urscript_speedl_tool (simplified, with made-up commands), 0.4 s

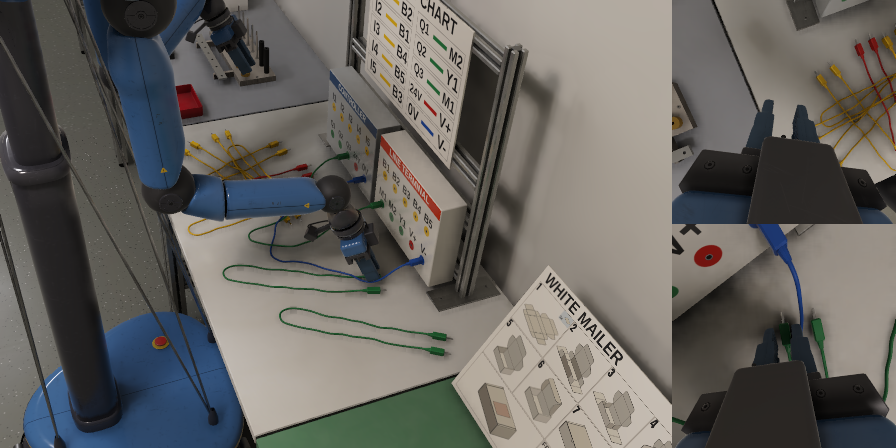R 134 1157 1216, 42 91 -1, -2 0 -100, 20. L -180 1005 1807, 49 87 -8, -15 0 -99, 26. Base. Camera 1182, 3 65 76, 100 -5 0

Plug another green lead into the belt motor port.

right: speedl(in_tool([-0.001, 0.000, 0.006, 0.00, 0.01, 0.00]), a=5)
right: rq_move(255)
left: speedl(in_tool([0.000, 0.000, 0.000, 0.00, 0.00, 0.00]), a=5)
left: rq_move(184)
set_base([0.000, 0.000, 0.000])
